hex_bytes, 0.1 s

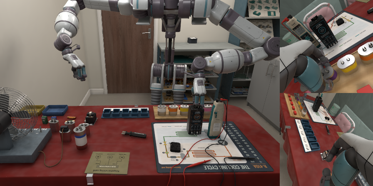R -378 405 1157, -1 100 -1, 70 0 -71, 10, tips 24 37 133, 26 80 136, 8 54 93. L 333 537 1048, 0 100 0, -1 0 100, 33, tips 22 -31 153, 34 -84 155, 9 -86 154. Base. Camera 600, 0 39 92, 100 1 0

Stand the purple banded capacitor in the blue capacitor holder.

800800800800800800EB5800800800800800800800800800800800800800800800C9C80080080080081E80080080E800800800800
